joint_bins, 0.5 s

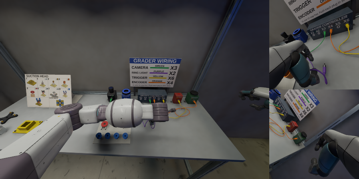R joints 135 99 -117 96 110 -34 -49, 632 -690 1100, 42 -11 -90, 82 48 32, 17, tips 24 32 133, 25 84 135, 9 55 93. L joints 84 19 -85 115 30 -111 111, 602 -77 939, 4 -3 -100, -89 -45 -2, 16, tips 24 -33 133, 26 -84 135, 9 -54 93. Torso joints 507. Base. Camera 185 3 1494, 82 3 -57, 4 -100 0

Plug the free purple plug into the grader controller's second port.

128 128 128 128 128 128 128 37 128 128 128 128 128 128 128 128 128 150 115 96 115 163 124 191 36 128 128 128 128 128 128 128 128 128 128 128 128 128
